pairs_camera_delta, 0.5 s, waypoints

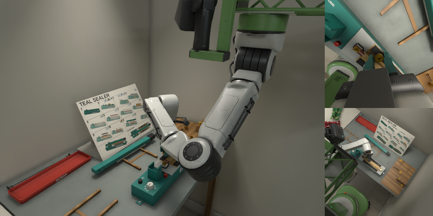R 14 191 943, -4 93 37, -46 -35 82, 30. Base. Camera 617, 3 -93 -37

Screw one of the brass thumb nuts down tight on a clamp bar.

position x=+0 y=+0 z=+0 rotation rx=+1.4 ry=-35.5 rz=-14.3 grip=-16 | base forward=+0 left=+0 turn_left=+0.0
